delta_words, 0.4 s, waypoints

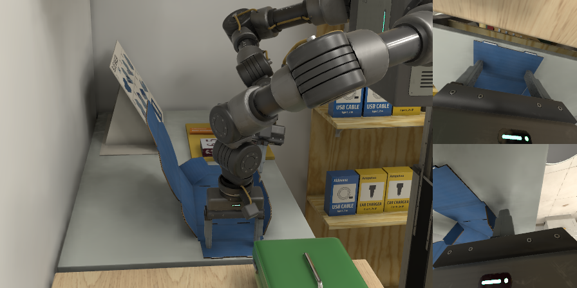R 119 607 1525, -13 86 -49, 99 15 0, 0. L 41 619 1147, -2 99 17, -100 0 -9, 90. Camera 1515, 0 33 94, 100 -1 0

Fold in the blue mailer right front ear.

R left 71 up 2 near 21 tipaway 7 ccw 1 tipright 2 L left 1 down 9 ccw 1 open 1
